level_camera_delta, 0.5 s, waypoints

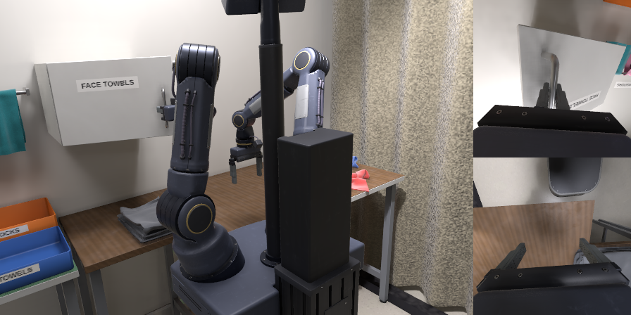R 14 462 1303, 1 100 0, -81 0 -59, 110. L -271 183 1268, -70 0 71, -71 0 -70, 12. Base. Camera 665, -2 28 96, 100 6 0

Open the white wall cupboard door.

R501500500500500500500 L523499450499525499488 B500500499
